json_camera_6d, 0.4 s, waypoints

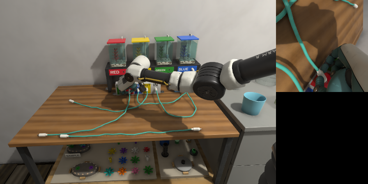R -47 0 920, 20 38 90, -95 29 10, 2, tips 20 34 107, 19 57 108, 7 45 63, -10 44 55, -22 42 51. Base. Camera 466, -4 -88 -48
{"arm": {"position": [-0.047, 0.000, 0.920], "rotation": [0.220, 0.879, -0.424, -0.954, 0.285, 0.096], "gripper": 0.002, "thumb": [0.020, 0.034, 0.107], "index": [0.019, 0.057, 0.108], "middle": [0.007, 0.045, 0.063], "ring": [-0.010, 0.044, 0.055], "little": [-0.022, 0.042, 0.051]}, "base": [0.000, 0.000, 0.000]}

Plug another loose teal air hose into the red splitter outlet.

{"arm": {"position": [-0.047, -0.003, 0.922], "rotation": [0.219, 0.879, -0.423, -0.954, 0.285, 0.097], "gripper": 0.000, "thumb": [0.022, 0.061, 0.089], "index": [0.024, 0.034, 0.090], "middle": [0.007, 0.045, 0.063], "ring": [-0.010, 0.043, 0.056], "little": [-0.022, 0.042, 0.051]}, "base": [0.000, 0.000, 0.000]}
